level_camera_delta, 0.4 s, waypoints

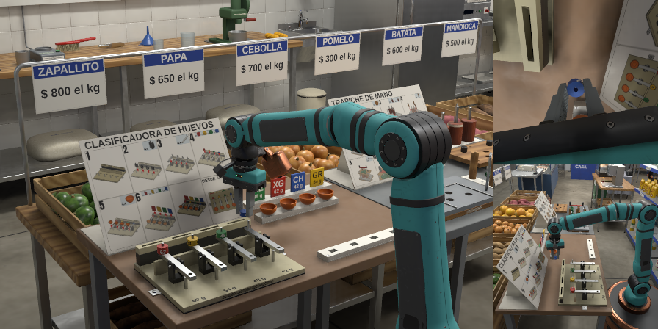R -6 709 1701, 0 100 0, -80 0 61, 24. Camera 767, 0 32 95, 100 0 0

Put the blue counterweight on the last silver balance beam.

R506452424500438500490
